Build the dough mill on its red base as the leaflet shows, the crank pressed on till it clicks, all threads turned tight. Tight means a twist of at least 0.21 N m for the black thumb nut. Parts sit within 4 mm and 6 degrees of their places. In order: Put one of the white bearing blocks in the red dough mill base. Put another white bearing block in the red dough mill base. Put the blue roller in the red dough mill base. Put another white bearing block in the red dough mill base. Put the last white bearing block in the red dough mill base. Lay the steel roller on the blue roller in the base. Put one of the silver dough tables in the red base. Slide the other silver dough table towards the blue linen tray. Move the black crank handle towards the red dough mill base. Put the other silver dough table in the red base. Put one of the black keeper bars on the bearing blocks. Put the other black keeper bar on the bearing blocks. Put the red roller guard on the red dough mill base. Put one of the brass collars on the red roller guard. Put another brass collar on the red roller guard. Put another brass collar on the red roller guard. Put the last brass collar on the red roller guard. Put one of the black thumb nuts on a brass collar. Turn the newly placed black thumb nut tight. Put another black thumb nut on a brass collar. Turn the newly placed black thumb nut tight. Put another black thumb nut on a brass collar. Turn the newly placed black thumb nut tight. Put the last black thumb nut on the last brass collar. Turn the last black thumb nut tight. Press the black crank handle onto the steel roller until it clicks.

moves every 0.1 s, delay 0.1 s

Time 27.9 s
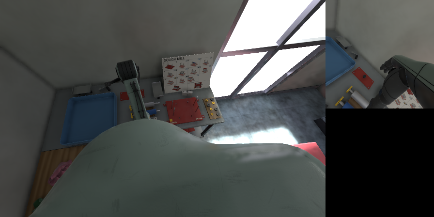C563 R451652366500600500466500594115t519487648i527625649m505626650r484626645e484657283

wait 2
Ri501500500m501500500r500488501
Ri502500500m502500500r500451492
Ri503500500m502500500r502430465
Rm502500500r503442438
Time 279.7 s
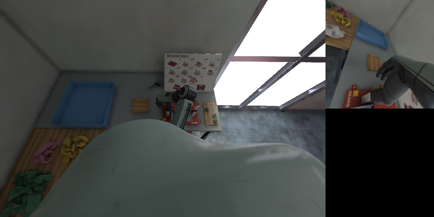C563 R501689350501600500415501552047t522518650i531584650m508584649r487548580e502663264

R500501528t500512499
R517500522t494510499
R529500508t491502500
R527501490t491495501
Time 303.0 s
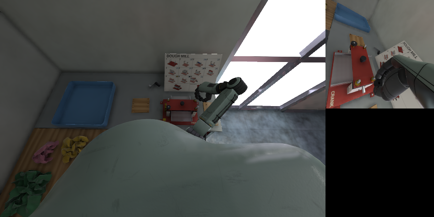C563 R559680361501600500428501569020t519537648i531576650m508576649r486551568e530651283

R435493506500491501500
R435495506499492502500
R435497505499492502500
R437501505500492501500
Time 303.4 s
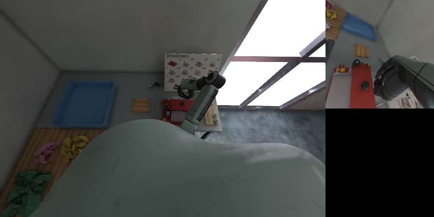C563 R527677363501600500419501558020t519537648i531576650m508576649r486551568e518655282

R442506505500492501500
R457511504500494501500
R475516502500497501500
R489512501t502516496i499491498r500501500
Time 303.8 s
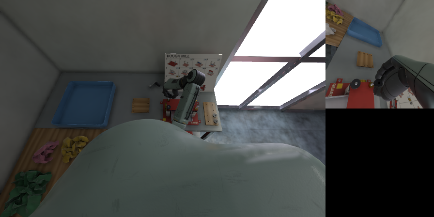C563 R512681365501600499415501553020t519537648i531576650m508576649r486551568e510658280

R497505500t502514496i499492498m499494498
Rt502512497i499493498m500495498
R499500500t501511497m500495498
R499500500500499501500
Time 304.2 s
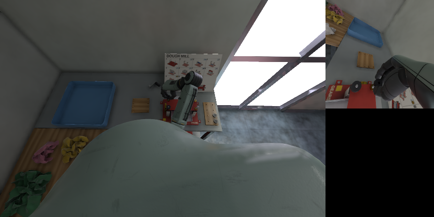C563 R511683365500600500415501552020t520537648i531576650m508576649r486552568e510658280

hold
R501500500501500500500
R501501499502500500500
R501504499502500500500
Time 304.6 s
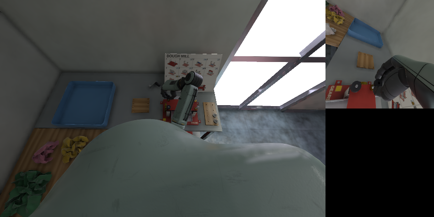C563 R511683365500600501414499552020t520536648i531576650m508576649r486552568e510658279

R501509500
R500513500
R500512500t501512497i498492498
R500511500t501515496m500495498
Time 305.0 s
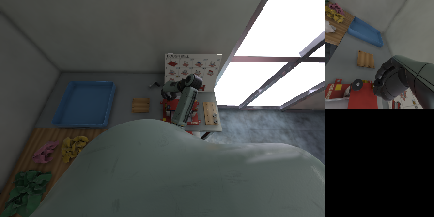C563 R511688365500600502414499552020t520536648i531576650m508575649r486552568e509659277

Rt501512497i499493498m500496499
Rt501514496
Rt501516496i499493498m500495499
Rt502518495i498492498m500494498
Rt501511497i499495499m500497499
Rt500502500i500499500m500499500
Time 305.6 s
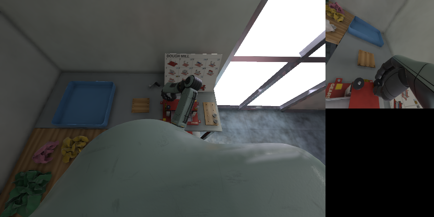C563 R511688365500600502414499552022t520534649i531576650m508575649r486552568e509659277

Rt500499500i500501500m500501500
Rm500501500
R500502500t500500499i500501500m500502500
Rt500499500i500501500m500502500
Rt500496500i500504500m500505500
Rt500493500i500508499m500507500r500498505
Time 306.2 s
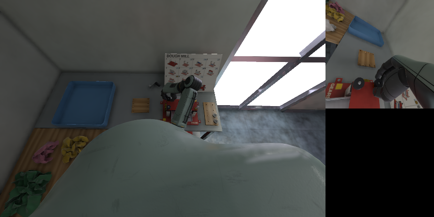C563 R511689365500600502414499552026t520532649i531578650m508578649r486552568e509659277

Rt500495500i500506500m500506501r500497508
Rt500498500r500497508
Rr500499506
R499500501i499500500r500500504
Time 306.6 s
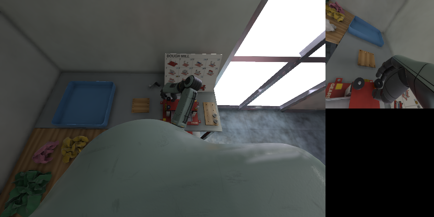C563 R511689365500600502414499552037t519528649i531584650m508584650r487548577e509659277

R497500502499500500500r500500503
R496500503
R492500501499500500500
R483500495
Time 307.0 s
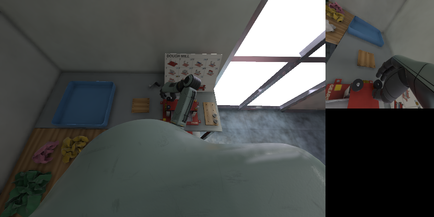C563 R509689365500600501414500552039t519526649i530584650m508584650r487548580e508659278

R476500495
R474500506t502506500
R481500519t501510499
R498500528t498511499
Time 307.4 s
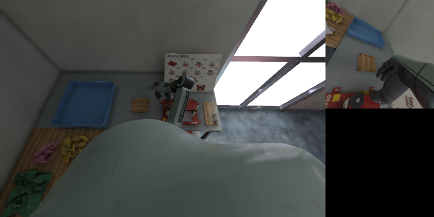C563 R500689369500600500415500552037t525528649i530584650m508584650r487548580e506659279

R515500525t494508499
R527501510t492501500
R527501493t494496500
R516500478t497492501
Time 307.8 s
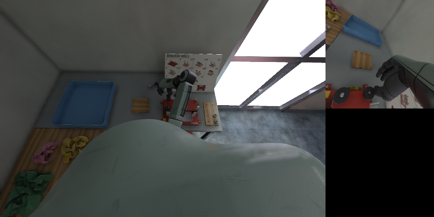C563 R509689371500600500415500552029t516536647i530584650m508584650r487548580e509657283

R501500473t500491501
R486501478t505492501
R476501489t508498501
R474501506t509504500
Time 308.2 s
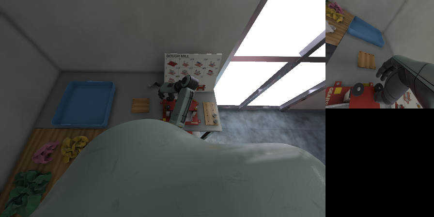C563 R504689364500600501414500552046t516519649i530584650m508584650r487548580e506660276

R481501520t506509500
R497501528t501512499
R514500525t496510499
R527500511t491504499
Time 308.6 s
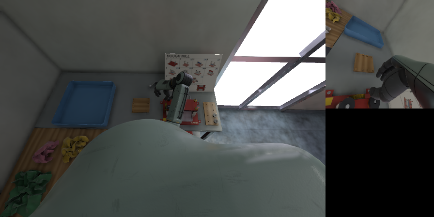C563 R504689373500600500415500552028t525537647i530584650m508584650r487548580e508657283

R528501493t491497500
R518501478t493491502
R502501472t498488502
R485501477t504489502
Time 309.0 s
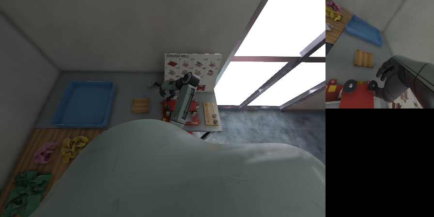C563 R509689367500600501414499552036t511529648i530584650m508584650r487548580e508658278

R476501489t508495501
R474501506t509503501
R481501520t507508500
R497501527t501512499
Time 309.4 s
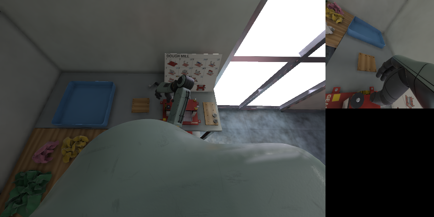C563 R500689369500600500415500552043t529522650i530584650m508584650r487548580e506659278

R514500524t496510499
R527500512t491506500
R529501494t489498501
R519502479t492491501
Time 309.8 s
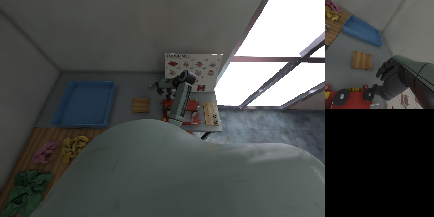C563 R508689372500600500415500552024t519541647i530584650m508584650r487548580e510657282

R503502472t497486502
R486501476t503487502
R475501488t508494501
R473501506t509501501
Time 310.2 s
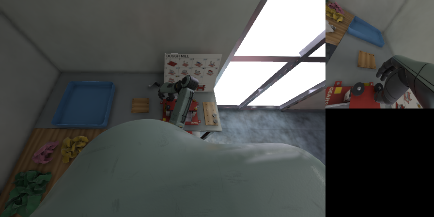C563 R503689365500600501414500552048t517517649i530584650m508584650r487548580e506660276

R481501520t507508500
R498501528t502512499
R514500525t496511499
R526500512t488507499
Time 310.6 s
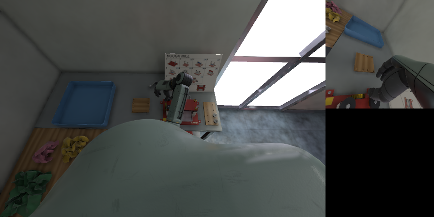C563 R502689373500600500415500552032t529533648i530584650m508584650r487548580e508657283

R528501494t489498500
R519501479t492492501
R504501472t498489502
R489501476t503490502
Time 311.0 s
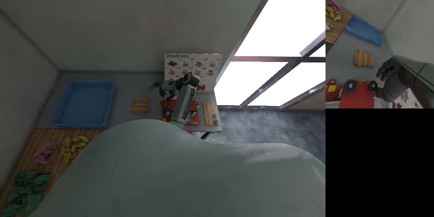C563 R508689366500600501414499552038t511527648i530584650m508584650r487548580e508658279

R479501487t507495501
R475501500t508501500
R478501512t507506500
R487500522t504511499
